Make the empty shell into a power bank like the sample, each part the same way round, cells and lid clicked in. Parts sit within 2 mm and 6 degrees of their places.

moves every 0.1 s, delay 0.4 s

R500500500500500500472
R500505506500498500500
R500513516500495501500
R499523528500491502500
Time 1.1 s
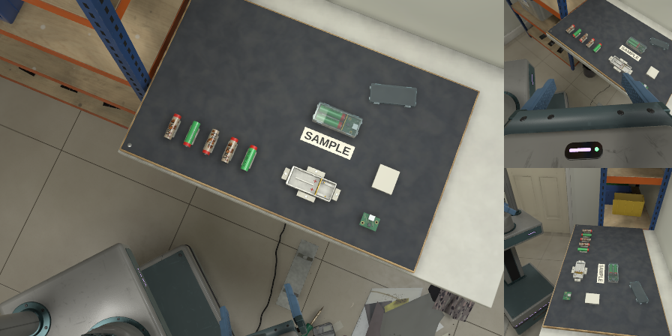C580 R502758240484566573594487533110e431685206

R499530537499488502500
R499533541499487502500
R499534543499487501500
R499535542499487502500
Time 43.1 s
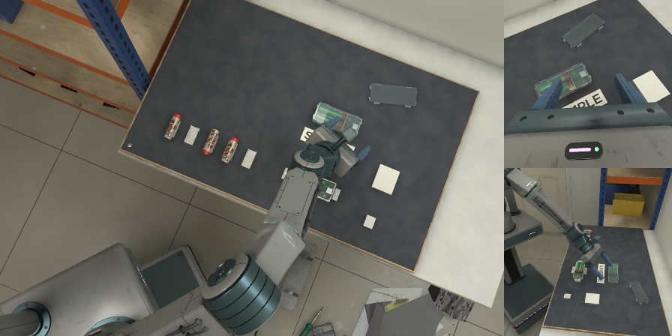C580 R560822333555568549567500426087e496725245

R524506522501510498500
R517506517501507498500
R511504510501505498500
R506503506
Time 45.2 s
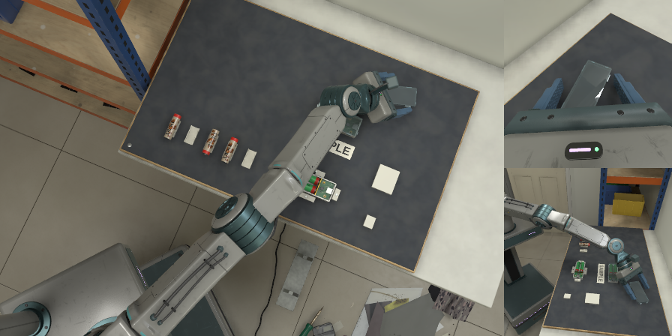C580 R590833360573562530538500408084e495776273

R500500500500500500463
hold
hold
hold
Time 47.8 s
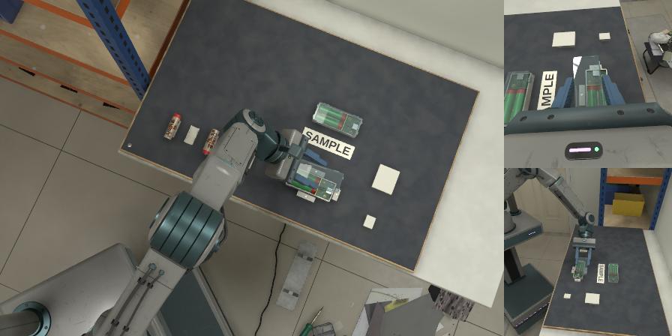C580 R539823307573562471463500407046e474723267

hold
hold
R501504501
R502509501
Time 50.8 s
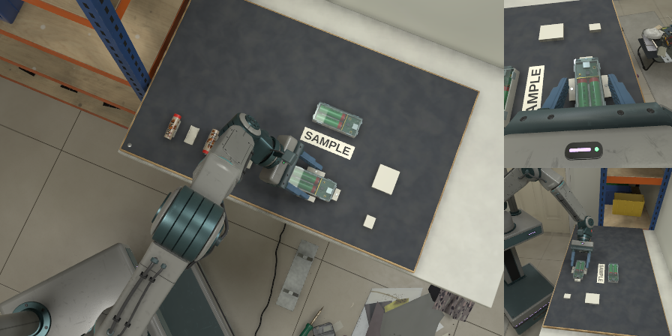C580 R535828304571562466458499409078e475725269

R484480507
R492490504
R497496502
hold
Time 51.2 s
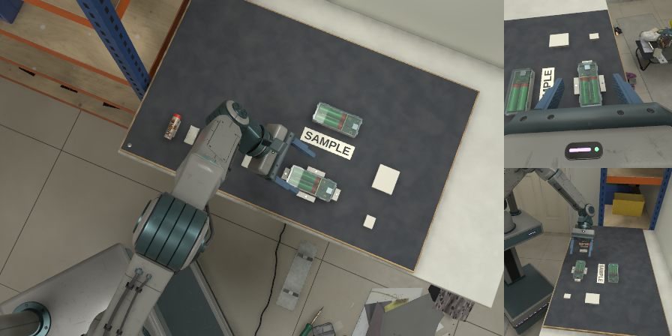C580 R528814308571562467458500409080e468717265

hold
hold
hold
hold
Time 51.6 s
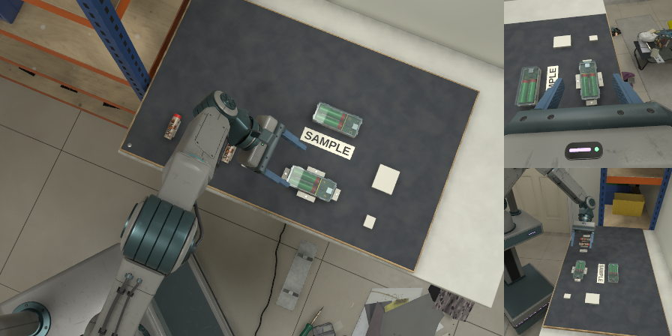C580 R523809310571562467458499409080e466715265

hold
hold
hold
hold
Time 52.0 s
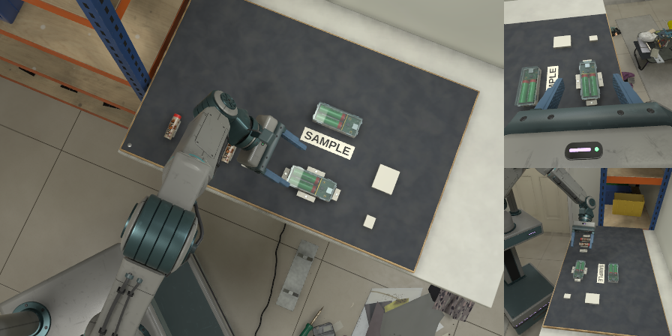C580 R523809310571562467458499409080e466715265

hold
hold
hold
hold
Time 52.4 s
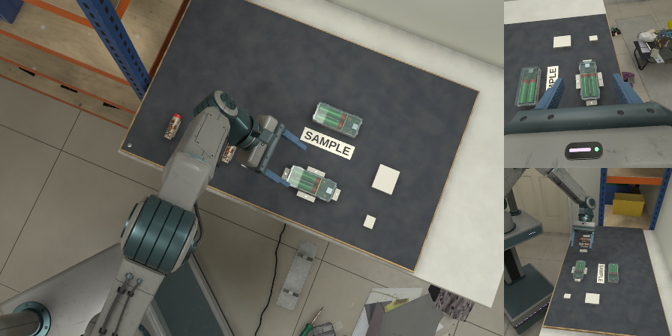C580 R523809310571562466458499409080e466715265

done
